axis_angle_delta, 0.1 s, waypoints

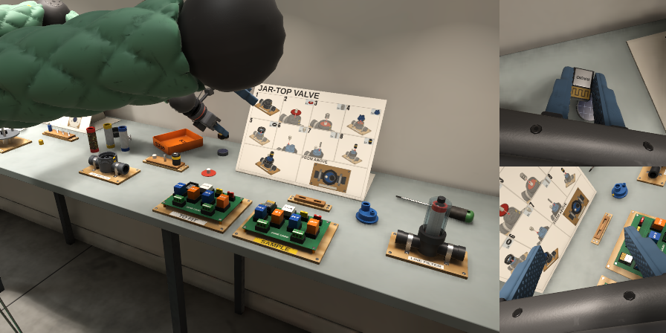R 784 -303 316, 63 -44 -65, -57 -82 0, 90. L 965 21 76, 71 -11 -69, -16 -99 0, 22. Base. Camera 137 -977 577, 62 64 -44, 72 -69 1

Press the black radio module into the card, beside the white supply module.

right position: 0.0 0.0 0.0; rotation: -0.98 0.21 -0.04 0.1
left position: -2.4 -2.0 0.3; rotation: 0.00 0.01 -1.00 14.4; gripper: 0.0
base: 0.0 0.0 0.0
